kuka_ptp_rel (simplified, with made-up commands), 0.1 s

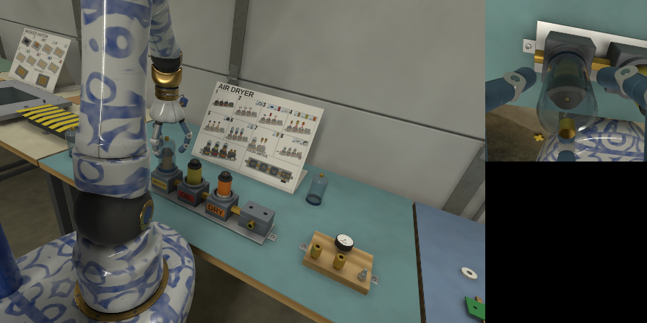R joints -21 8 10 117 -1 55 141, 377 184 141, -1 0 -100, -34 -94 0, 62, tips 0 -39 147, 34 20 147, -34 20 147. Torso joints 508. Base. Camera -152 -301 510, 80 36 -48, 47 -87 13

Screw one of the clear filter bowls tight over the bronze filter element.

PTP_REL {A1 0.79, A2 0.13, A3 0.87, A4 -0.11, A5 -0.27, A6 0.07, A7 -11.55}
GRIP(63.0)
